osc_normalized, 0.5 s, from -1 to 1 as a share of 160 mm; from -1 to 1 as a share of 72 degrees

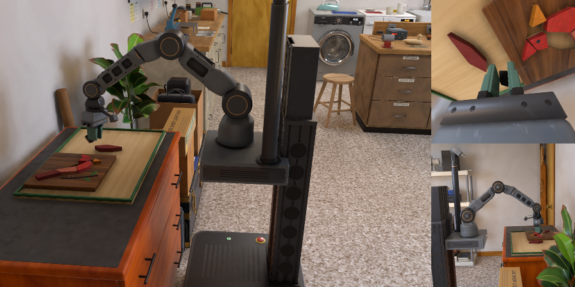R 606 33 99, 7 9 -99, 31 95 11, 18. Base. Camera 47 1514 755, 5 -91 -41, -100 -7 1

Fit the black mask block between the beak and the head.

[-0.021, 0.211, -0.013, 0.212, 0.111, -0.364, 0.69, 0.000, 0.000, 0.000]
